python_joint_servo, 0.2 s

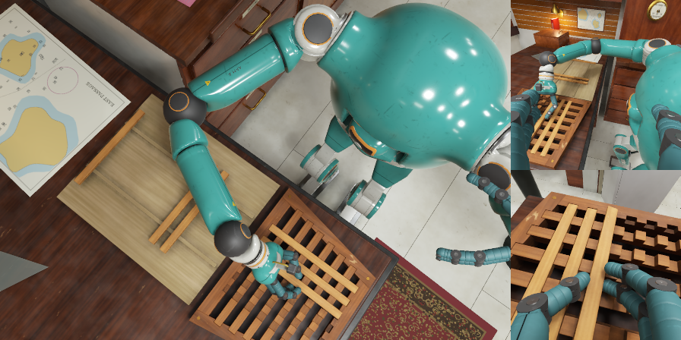R joints 100 47 -66 93 -72 58 -141, 504 64 832, -14 65 -75, 95 31 9, 14, tips 0 -15 146, 12 18 147, -12 13 148. L joints 48 66 55 137 -42 87 -85, 267 204 1128, 19 -91 -38, -98 -21 3, 126, tips 0 75 145, 12 -74 147, -12 -74 147. Torso joints 361. Base. Camera 601 21 1836, -23 -19 -95, -64 77 0
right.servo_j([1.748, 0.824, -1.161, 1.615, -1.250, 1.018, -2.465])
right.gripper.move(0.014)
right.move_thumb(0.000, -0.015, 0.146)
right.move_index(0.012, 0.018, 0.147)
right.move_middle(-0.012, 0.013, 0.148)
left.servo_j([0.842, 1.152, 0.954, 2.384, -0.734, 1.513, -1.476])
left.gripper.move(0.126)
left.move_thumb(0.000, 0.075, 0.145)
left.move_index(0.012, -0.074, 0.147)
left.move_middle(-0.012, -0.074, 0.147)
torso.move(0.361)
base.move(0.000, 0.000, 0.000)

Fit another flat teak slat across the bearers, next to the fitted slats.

right.servo_j([1.746, 0.820, -1.164, 1.614, -1.258, 1.013, -2.466])
right.gripper.move(0.000)
right.move_thumb(0.000, -0.010, 0.144)
right.move_index(0.012, 0.018, 0.146)
right.move_middle(-0.012, 0.005, 0.145)
